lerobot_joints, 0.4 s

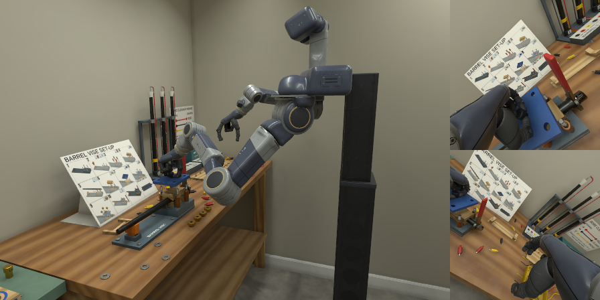R joints 59 96 -77 123 68 -82 66, 443 -184 275, 0 -1 -100, 100 0 0, 69, tips 15 5 125, 24 89 126, 6 89 126, -10 40 66, -21 39 59. L joints 32 50 -63 94 22 -80 37, 579 128 152, 7 0 -100, -100 6 -7, 4, tips 18 -32 107, 19 -57 109, 6 -45 63, -10 -43 56, -22 -42 51. Torso joints 651. Base. Camera -58 1120 501, 37 -91 -20, -93 -37 -2
{"right_j1.pos": 59.0, "right_j2.pos": 95.9, "right_j3.pos": -77.0, "right_j4.pos": 122.8, "right_j5.pos": 68.0, "right_j6.pos": -82.0, "right_j7.pos": 65.5, "right_grip.pos": 72, "right_thumb_x.pos": 14.9, "right_thumb_y.pos": 5.0, "right_thumb_z.pos": 124.6, "right_index_x.pos": 24.0, "right_index_y.pos": 88.9, "right_index_z.pos": 125.8, "right_middle_x.pos": 6.2, "right_middle_y.pos": 89.0, "right_middle_z.pos": 125.8, "right_ring_x.pos": -9.8, "right_ring_y.pos": 40.0, "right_ring_z.pos": 65.9, "right_little_x.pos": -21.1, "right_little_y.pos": 39.2, "right_little_z.pos": 59.4, "left_j1.pos": 32.3, "left_j2.pos": 50.0, "left_j3.pos": -63.0, "left_j4.pos": 94.4, "left_j5.pos": 22.5, "left_j6.pos": -80.4, "left_j7.pos": 36.5, "left_grip.pos": 4, "left_thumb_x.pos": 17.5, "left_thumb_y.pos": -32.4, "left_thumb_z.pos": 107.1, "left_index_x.pos": 18.6, "left_index_y.pos": -57.0, "left_index_z.pos": 109.4, "left_middle_x.pos": 6.3, "left_middle_y.pos": -45.3, "left_middle_z.pos": 62.5, "left_ring_x.pos": -9.8, "left_ring_y.pos": -43.0, "left_ring_z.pos": 55.5, "left_little_x.pos": -21.8, "left_little_y.pos": -41.8, "left_little_z.pos": 51.0, "t1.pos": 650.6, "forward.pos": 0.0, "left.pos": 0.0, "turn_left.pos": 0.0}

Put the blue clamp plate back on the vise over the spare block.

{"right_j1.pos": 59.1, "right_j2.pos": 95.7, "right_j3.pos": -77.2, "right_j4.pos": 123.0, "right_j5.pos": 67.8, "right_j6.pos": -81.9, "right_j7.pos": 65.6, "right_grip.pos": 72, "right_thumb_x.pos": 14.9, "right_thumb_y.pos": 5.3, "right_thumb_z.pos": 124.6, "right_index_x.pos": 24.1, "right_index_y.pos": 88.7, "right_index_z.pos": 125.8, "right_middle_x.pos": 6.2, "right_middle_y.pos": 89.1, "right_middle_z.pos": 125.8, "right_ring_x.pos": -9.8, "right_ring_y.pos": 39.9, "right_ring_z.pos": 65.8, "right_little_x.pos": -20.8, "right_little_y.pos": 39.3, "right_little_z.pos": 59.4, "left_j1.pos": 28.8, "left_j2.pos": 50.0, "left_j3.pos": -63.2, "left_j4.pos": 92.3, "left_j5.pos": 19.9, "left_j6.pos": -80.5, "left_j7.pos": 40.2, "left_grip.pos": 0, "left_thumb_x.pos": 16.3, "left_thumb_y.pos": -48.3, "left_thumb_z.pos": 95.2, "left_index_x.pos": 23.7, "left_index_y.pos": -33.9, "left_index_z.pos": 90.4, "left_middle_x.pos": 6.3, "left_middle_y.pos": -45.4, "left_middle_z.pos": 62.5, "left_ring_x.pos": -9.9, "left_ring_y.pos": -43.2, "left_ring_z.pos": 55.2, "left_little_x.pos": -21.1, "left_little_y.pos": -41.0, "left_little_z.pos": 51.8, "t1.pos": 652.1, "forward.pos": 0.0, "left.pos": -0.1, "turn_left.pos": 0.0}
